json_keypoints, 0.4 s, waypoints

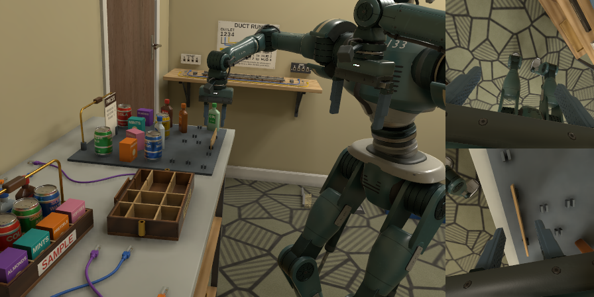R 335 -431 910, 1 0 -100, 82 -57 1, 45. L 321 145 1092, 0 0 -100, 0 -100 0, 110. Base. Camera 984 702 1304, -49 -80 -35, -86 50 6
{"right": {"points": [333.2, -431.1, 1029.6, 308.1, -412.3, 909.3, 361.2, -449.5, 909.9]}, "left": {"points": [321.0, 145.3, 1212.3, 321.0, 80.1, 1092.5, 320.7, 210.1, 1092.2]}, "base": [0.0, 0.0, 0.000]}

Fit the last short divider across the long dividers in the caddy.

{"right": {"points": [330.8, -435.2, 1029.4, 305.0, -416.1, 909.3, 357.7, -453.9, 909.5]}, "left": {"points": [321.4, 145.4, 1212.2, 321.4, 80.2, 1092.3, 321.2, 210.2, 1092.1]}, "base": [0.2, 0.3, 0.000]}
